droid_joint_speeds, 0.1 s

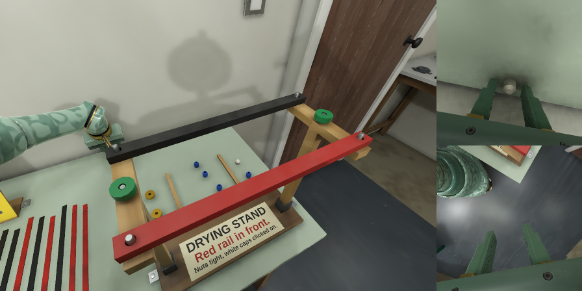R joints 141 70 -96 127 -110 139 117, 325 -300 1163, -1 -1 -100, 95 -32 0, 40. L joints 90 36 -111 46 -109 60 -150, 667 422 820, 29 16 -94, -49 87 0, 36. Torso joints 299. Base. Head 2 44. Camera 164 3 1339, 72 3 -69, 4 -100 0

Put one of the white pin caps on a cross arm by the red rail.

[0.01, 0.01, 0.00, 0.01, 0.00, 0.00, 0.00, 0.64, 0.01, 0.01, -0.01, 0.03, -0.01, 0.00, 0.02, 0.67, 0.000, 0.000, 0.000, 0.00, 0.00, 0.00]
